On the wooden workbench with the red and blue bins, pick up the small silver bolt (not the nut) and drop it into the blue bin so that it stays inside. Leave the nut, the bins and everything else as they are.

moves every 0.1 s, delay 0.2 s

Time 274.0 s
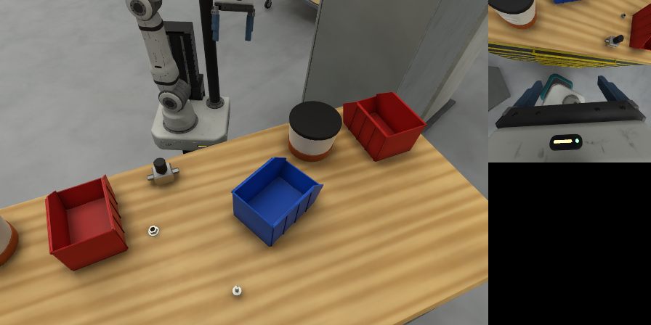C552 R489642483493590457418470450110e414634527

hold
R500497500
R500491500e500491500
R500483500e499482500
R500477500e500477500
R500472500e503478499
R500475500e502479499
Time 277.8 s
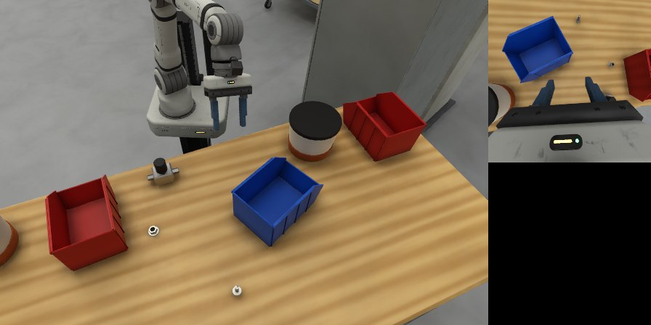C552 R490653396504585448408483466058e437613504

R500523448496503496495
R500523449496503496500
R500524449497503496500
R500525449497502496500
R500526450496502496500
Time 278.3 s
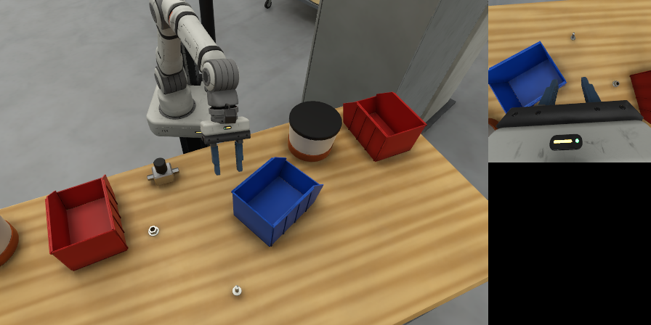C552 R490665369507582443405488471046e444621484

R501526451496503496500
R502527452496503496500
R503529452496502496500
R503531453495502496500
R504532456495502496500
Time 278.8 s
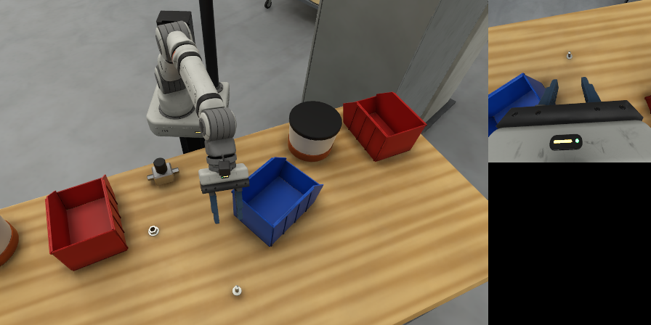C552 R491679343510578439403494477046e449635464

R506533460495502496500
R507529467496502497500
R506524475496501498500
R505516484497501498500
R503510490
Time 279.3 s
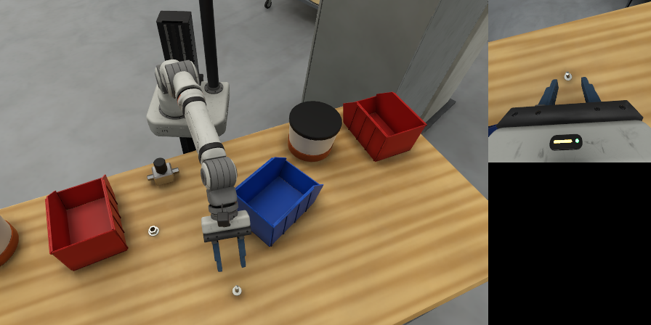C552 R494696321513573433402499480046e453655447

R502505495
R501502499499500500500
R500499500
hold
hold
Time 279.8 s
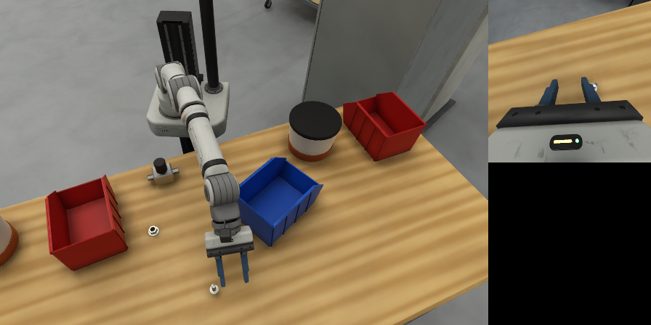C552 R495701315513571431402500481046e454662443

hold
R494499503501501500500
R485499505502502500500
R472499508504504501500
R463500509505505501500
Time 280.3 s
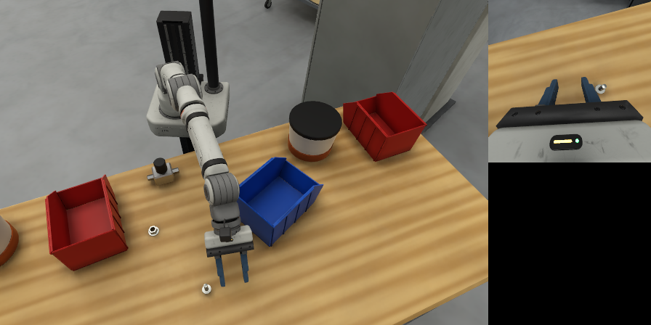C552 R495701316513571431402500482046e454661443

R465504505505505501500
R472509497504504501500
R485515490503503500500
R495516487501501500500
R500512490
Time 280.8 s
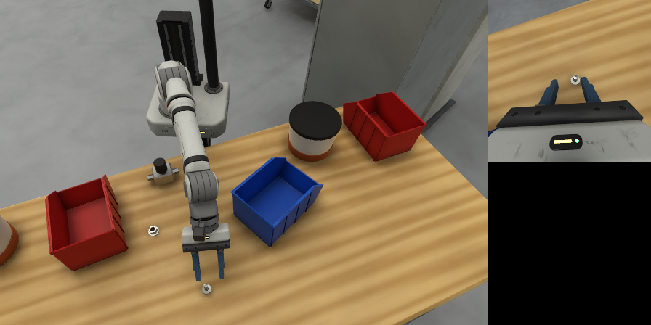C552 R479702318507576435401500489046e448656444

R500506494
R500502498
hold
hold
R500500500500500500460
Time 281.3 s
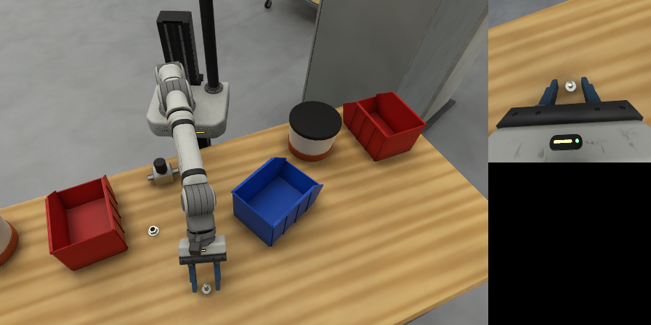C552 R478708313506577436401500490046e448663440

R500500500500500500460
R500500500500500500460
R500500501500500500466
hold
hold
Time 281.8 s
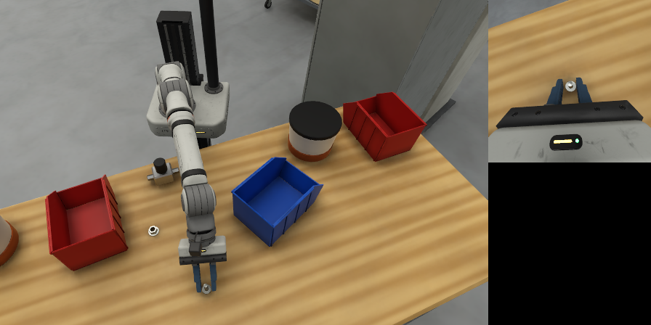C552 R478708313506577436401500490021e448663440

hold
hold
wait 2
R501493501
R503486503
R508475510
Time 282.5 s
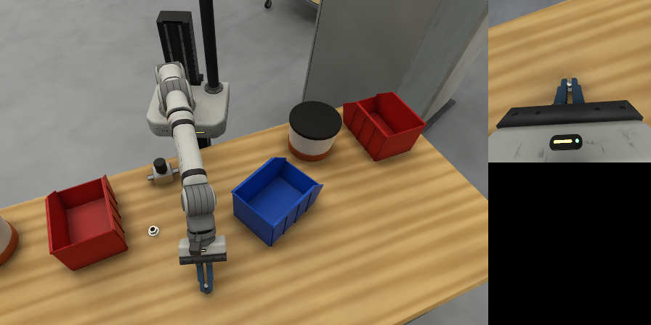C552 R478708313506577436401500490008e448663440

R513467518
R518462526502499501500
R522463531503497501500
R525465533504496501500
R525466535505495501500
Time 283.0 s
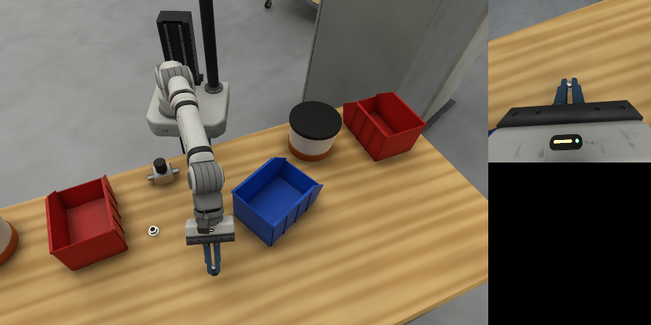C552 R484693322506577437401499489008e450655445

R526466536506495501500
R527468537506494501500
R527470537505494501500
R528471538505495501500
R529473539505495501500
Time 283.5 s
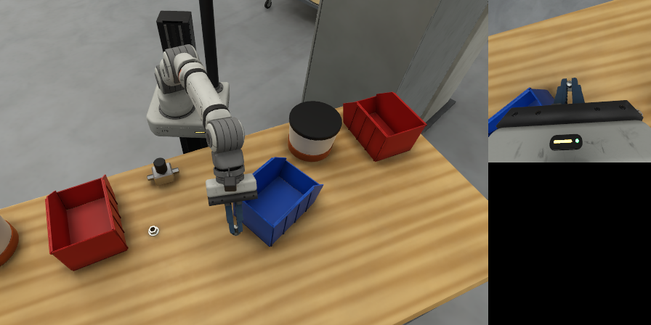C552 R497676340510583445402499480008e453645455

R531477539505495501500
R533483540505495501500
R534489541506495501500
R535501538506495501500
R533513533505495501500
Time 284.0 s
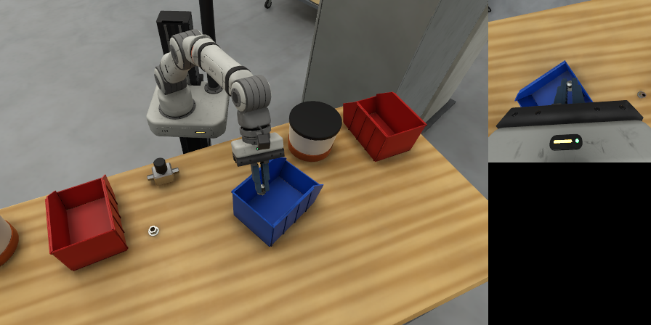C552 R513664361513587453404499471008e458638464

R526522524504495501500
R518524515503496500500
R511520507502498500500
R506513503502499500500
R502506501
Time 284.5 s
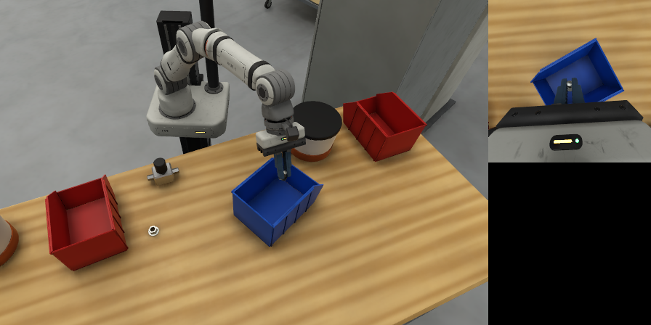C552 R527672375515591461407500463008e463636470

hold
hold
hold
R501505500
R501511498
R501521496
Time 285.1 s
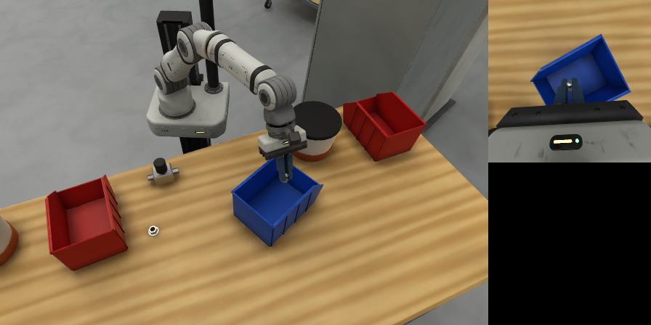C552 R528675375515591463407500463008e464636470

R502529494499499500500
R502534494
R502535494
R502531494
R502525495
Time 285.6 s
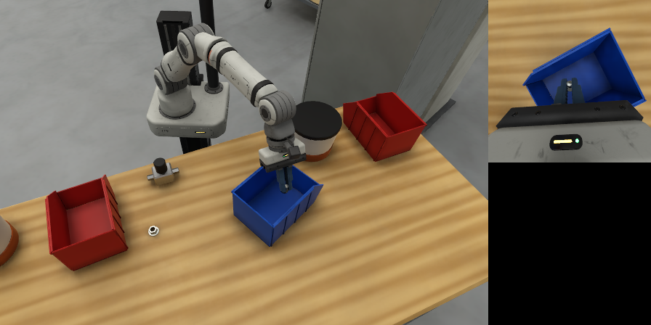C552 R529687373516591462408500462008e464637469

R501516497
R500509499
hold
R500501500
hold
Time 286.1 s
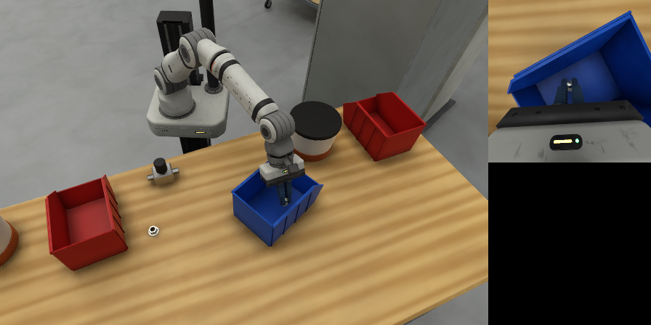C552 R529698371516591462408500462008e465639467

hold
R500500501500500500524
hold
hold
R500499500
hold
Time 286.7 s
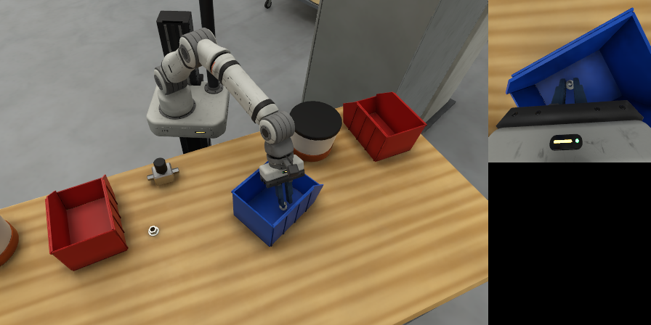C552 R529699371516591462408500462018e465639467

hold
R500499500
R500495501
R499488503
R498477505
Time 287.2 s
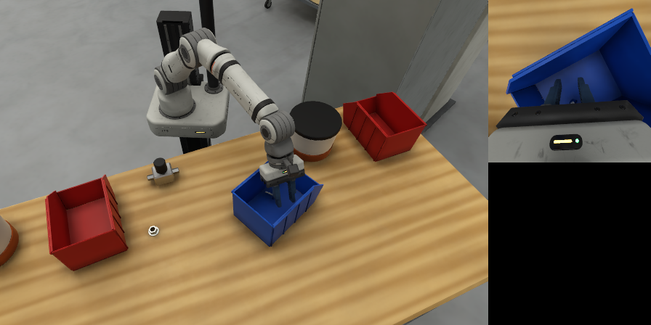C552 R529699371516591462408500462032e465639467

R497467507500500500513
R497458509
R496454510500500501539
R494454512
R493458513500500500540
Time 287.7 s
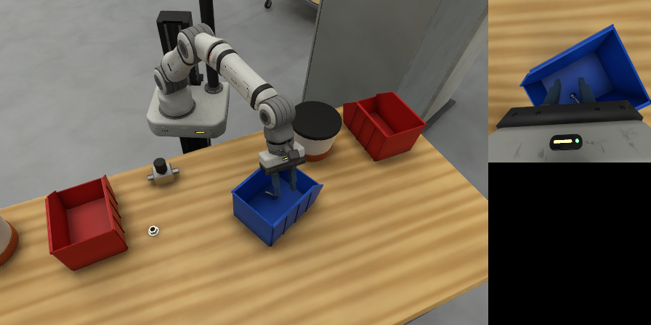C552 R528685373516591462408500462039e464637470

R493466514501500500540
R493474513501500500540
R495484510500500500535
R497490506
R498496503
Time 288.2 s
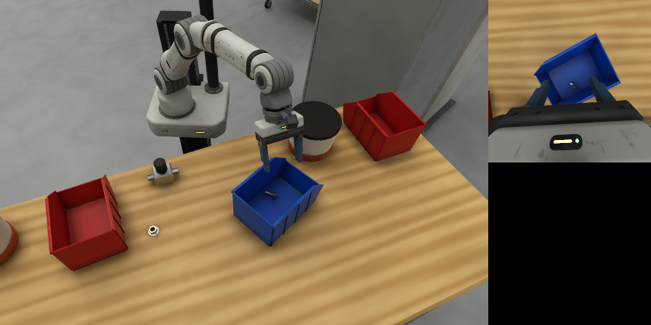C552 R525666380515591462408500462084e461632474

hold
R500500500
hold
hold
hold
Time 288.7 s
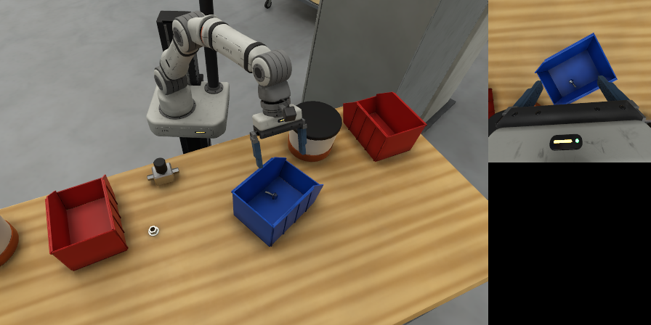C552 R524663381515591462408500462110e460631476

hold
hold
hold
hold
hold
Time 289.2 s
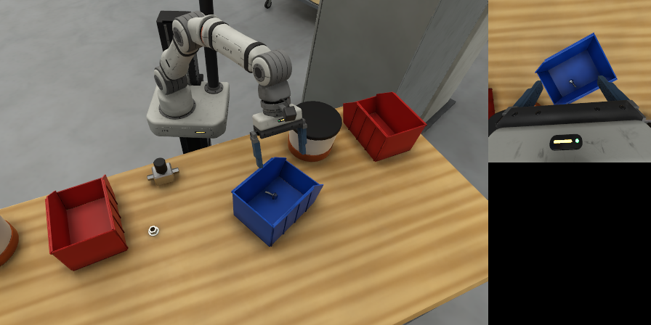C552 R524663382515591462408500462110e460631476

hold
hold
hold
hold
hold
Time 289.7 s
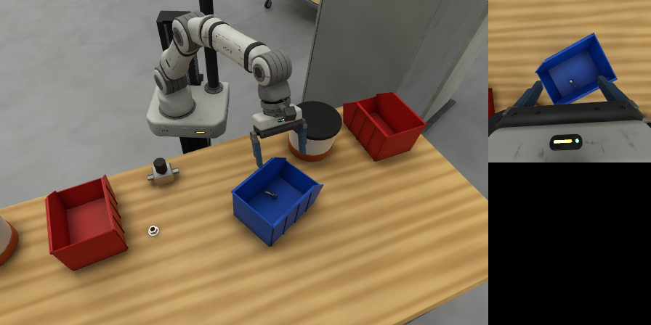C552 R524663382515591462408500462110e460631476

done
